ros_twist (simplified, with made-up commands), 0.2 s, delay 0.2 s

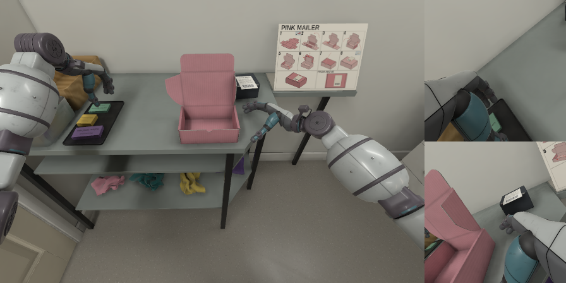R 812 -140 32, -3 89 -46, 100 4 1, 119, tips 21 -33 140, 30 149 141, 5 150 142. L 904 440 98, -1 0 -100, -99 16 1, 69, tips 21 -13 153, 29 -103 155, 6 -103 154. Base. Head 0 46. Camera 230 0 527, 70 0 -72, 0 -100 0

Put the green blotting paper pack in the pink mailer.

right_twist: {linear: {x: 0.000, y: 0.000, z: 0.000}, angular: {x: 0.00, y: 0.00, z: 0.00}}
right_gripper: {position: 0.119}
right_thumb: {thumb_x: 0.000, thumb_y: 0.000, thumb_z: 0.000}
right_index: {index_x: 0.000, index_y: 0.000, index_z: 0.000}
right_middle: {middle_x: 0.000, middle_y: 0.000, middle_z: 0.000}
left_twist: {linear: {x: 0.053, y: 0.064, z: -0.120}, angular: {x: -0.01, y: 0.00, z: 0.40}}
left_gripper: {position: 0.069}
left_thumb: {thumb_x: 0.000, thumb_y: 0.000, thumb_z: 0.000}
left_index: {index_x: 0.000, index_y: 0.000, index_z: 0.000}
left_middle: {middle_x: 0.000, middle_y: 0.000, middle_z: 0.000}
cmd_vel: {linear: {x: 0.000, y: 0.000}, angular: {z: 0.00}}
head: {pan: 0.00, tilt: 0.00}
